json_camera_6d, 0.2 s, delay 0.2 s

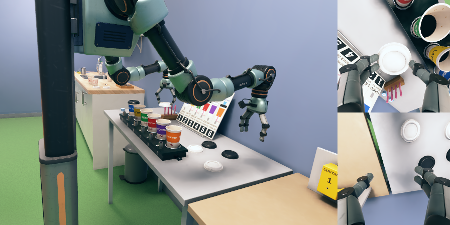R 340 82 909, -7 97 24, -32 -25 91, 91, tips 0 -55 145, 12 53 147, -12 53 146. L -19 -66 1409, -7 97 24, -98 -12 19, 64, tips 0 42 145, 12 -40 147, -12 -40 147. Base. Camera 459, 7 -97 -24
{"right": {"position": [0.340, 0.082, 0.909], "rotation": [-0.944, 0.015, -0.329, -0.322, -0.253, 0.913], "gripper": 0.091, "thumb": [0.000, -0.055, 0.145], "index": [0.012, 0.053, 0.147], "middle": [-0.012, 0.053, 0.146]}, "left": {"position": [-0.019, -0.066, 1.409], "rotation": [-0.209, 0.223, -0.952, -0.976, -0.117, 0.186], "gripper": 0.064, "thumb": [0.000, 0.042, 0.145], "index": [0.012, -0.040, 0.147], "middle": [-0.012, -0.040, 0.147]}, "base": [0.000, 0.000, 0.000]}

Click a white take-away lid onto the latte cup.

{"right": {"position": [0.340, 0.082, 0.909], "rotation": [-0.944, 0.016, -0.328, -0.322, -0.252, 0.913], "gripper": 0.091, "thumb": [0.000, -0.055, 0.145], "index": [0.012, 0.053, 0.147], "middle": [-0.012, 0.054, 0.146]}, "left": {"position": [-0.020, -0.066, 1.409], "rotation": [-0.209, 0.224, -0.952, -0.976, -0.117, 0.186], "gripper": 0.049, "thumb": [0.000, 0.033, 0.145], "index": [0.012, -0.034, 0.146], "middle": [-0.012, -0.032, 0.146]}, "base": [0.018, -0.006, 0.215]}
